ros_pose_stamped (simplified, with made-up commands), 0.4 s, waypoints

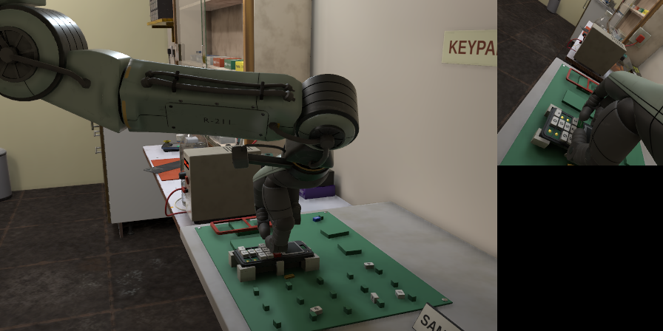R 479 79 37, -6 5 -100, -12 99 6, 6, tips 22 39 128, 24 74 130, 8 52 89, -13 48 79. Base. Camera 397 -592 342, 7 96 -26, 100 -8 -1
pose: {position: {x: 0.4795, y: 0.0793, z: 0.0369}, orientation: {x: 0.062, y: -0.997, z: -0.026, w: 0.030}}
gripper: {position: 0.0056}
thumb: {thumb_x: 0.0223, thumb_y: 0.0386, thumb_z: 0.1282}
index: {index_x: 0.0237, index_y: 0.0745, index_z: 0.1305}
middle: {middle_x: 0.0079, middle_y: 0.0522, middle_z: 0.0889}
ring: {ring_x: -0.0133, ring_y: 0.0482, ring_z: 0.0793}
base: {forward: 0.0000, left: 0.0000, turn_left: 0.000}

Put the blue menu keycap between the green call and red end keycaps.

pose: {position: {x: 0.5592, y: 0.2000, z: 0.0370}, orientation: {x: 0.090, y: -0.994, z: 0.009, w: -0.058}}
gripper: {position: 0.0027}
thumb: {thumb_x: 0.0223, thumb_y: 0.0393, thumb_z: 0.1287}
index: {index_x: 0.0240, index_y: 0.0734, index_z: 0.1311}
middle: {middle_x: 0.0080, middle_y: 0.0521, middle_z: 0.0899}
ring: {ring_x: -0.0133, ring_y: 0.0485, ring_z: 0.0797}
